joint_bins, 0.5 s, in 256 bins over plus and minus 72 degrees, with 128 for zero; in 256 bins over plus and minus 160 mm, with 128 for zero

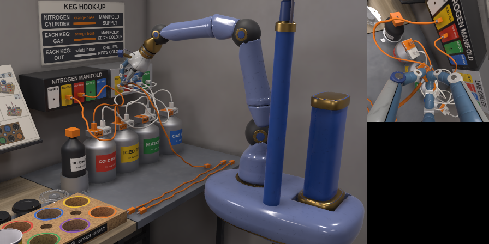R joints -22 7 -14 93 1 39 62, 617 87 404, 65 9 -75, 47 -82 31, 6, tips 0 -13 146, 3 3 140, -12 11 146. Torso joints 581. Base. Camera -568 1346 702, 56 -79 -26, -81 -58 2

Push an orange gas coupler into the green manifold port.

128 133 127 126 128 118 132 0 129 128 128 127 128 128 128 128 128 128 128 128 128
